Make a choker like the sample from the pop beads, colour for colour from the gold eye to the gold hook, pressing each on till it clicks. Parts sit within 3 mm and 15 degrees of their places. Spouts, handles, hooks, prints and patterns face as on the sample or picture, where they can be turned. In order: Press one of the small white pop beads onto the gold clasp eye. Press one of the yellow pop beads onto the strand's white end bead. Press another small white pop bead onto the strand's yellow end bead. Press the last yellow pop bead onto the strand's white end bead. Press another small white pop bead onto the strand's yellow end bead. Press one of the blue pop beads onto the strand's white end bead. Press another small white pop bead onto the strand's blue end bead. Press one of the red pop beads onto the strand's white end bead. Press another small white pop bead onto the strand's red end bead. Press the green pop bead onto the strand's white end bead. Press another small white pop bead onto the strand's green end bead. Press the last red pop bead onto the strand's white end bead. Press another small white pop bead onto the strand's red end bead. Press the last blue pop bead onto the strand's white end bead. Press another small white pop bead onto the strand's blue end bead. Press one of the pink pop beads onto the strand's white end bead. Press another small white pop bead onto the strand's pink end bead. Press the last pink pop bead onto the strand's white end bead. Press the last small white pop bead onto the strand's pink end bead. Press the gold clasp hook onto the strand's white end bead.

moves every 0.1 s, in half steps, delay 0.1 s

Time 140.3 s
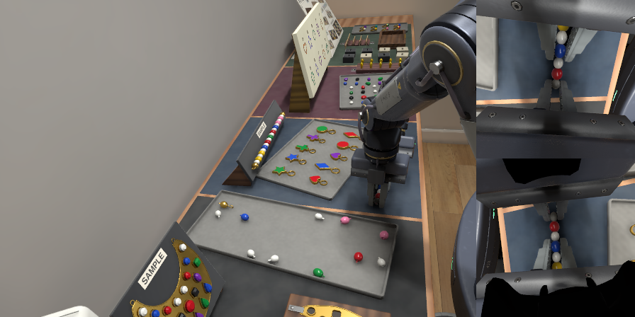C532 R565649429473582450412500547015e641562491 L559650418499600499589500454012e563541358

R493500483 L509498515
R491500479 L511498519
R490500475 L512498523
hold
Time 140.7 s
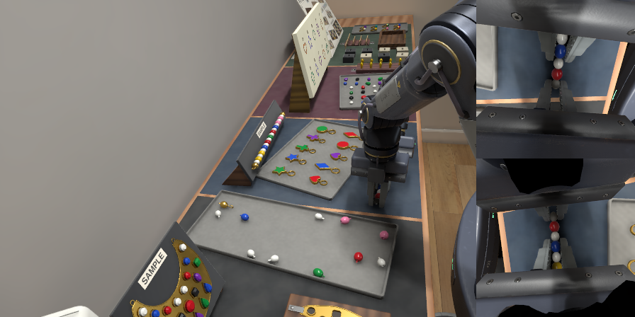C532 R565649429474583451412500548015e640561490 L559650418499600496589500455012e563541360

hold
hold
R488500473 L514496525
R486502471 L516496527
hold
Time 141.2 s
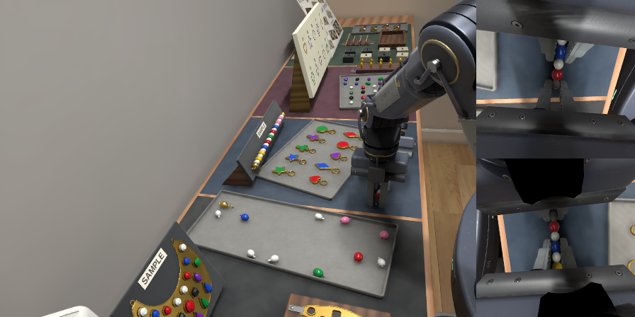C532 R565649429474584452412500548015e639561490 L559650418498600495589499455013e564541360

hold
L514496525
hold
R490500475 L512496523
R493500481 L509498517
R499500488 L505498508
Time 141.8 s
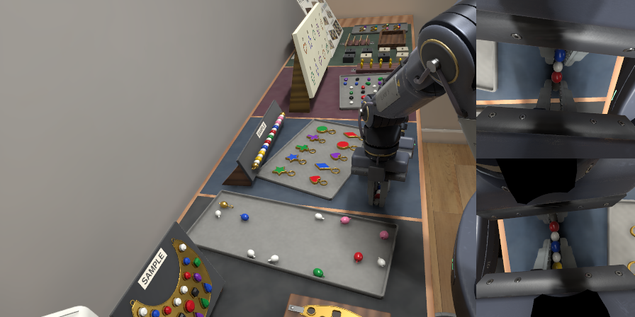C532 R565649429474584452412500548015e639561489 L559650418498600495589499455012e564542361

R500498494 L504498504
R502498498 L502498500
L500498498504500498500
hold
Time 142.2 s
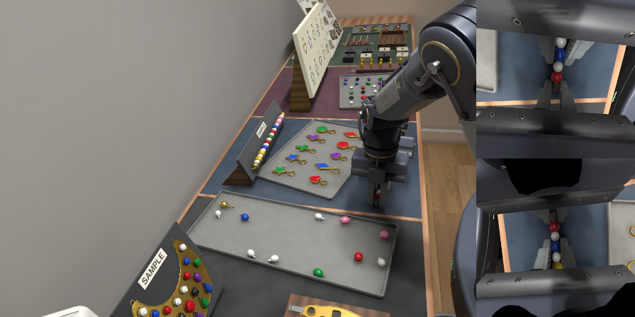C532 R565649429473582450412500548015e640562491 L559650419499600499589500454012e563541359

R502500498
hold
hold
R502500498500500500510 L500500498500500500516
R502500498500500500508
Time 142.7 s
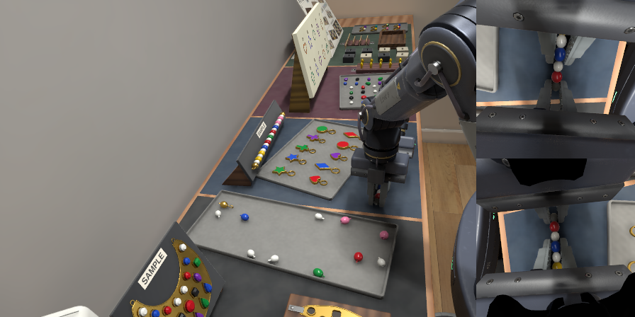C532 R565649429473582450412500547015e640562491 L559650419500600500589500454012e563541359

hold
L500498498
hold
hold
